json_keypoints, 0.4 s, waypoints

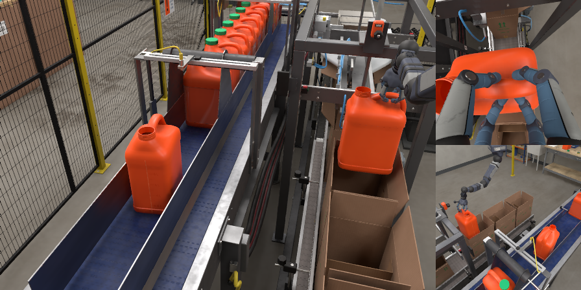R -279 556 812, -16 34 -93, 84 -44 -31, 36, tips 0 -28 145, 27 -7 145, 0 24 144, -20 10 145. Base. Camera 44 -1053 1538, -51 67 -55, 80 60 -1
{"arm": {"points": [-259.4, 516.2, 923.8, -302.4, 568.9, 821.1, -255.0, 544.0, 803.8], "thumb": [0.0, -28.4, 144.8], "index": [26.7, -7.3, 144.6], "middle": [0.0, 23.9, 143.6], "ring": [-19.5, 10.1, 145.0]}, "base": [0.0, 0.0, 0.000]}

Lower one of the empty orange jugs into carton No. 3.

{"arm": {"points": [-267.6, 518.5, 818.8, -305.3, 568.9, 714.6, -270.8, 550.3, 701.4], "thumb": [-1.0, -3.4, 131.8], "index": [-6.4, 17.8, 123.2], "middle": [15.0, -8.1, 121.6], "ring": [12.5, -17.9, 121.0]}, "base": [0.1, -0.1, 0.000]}
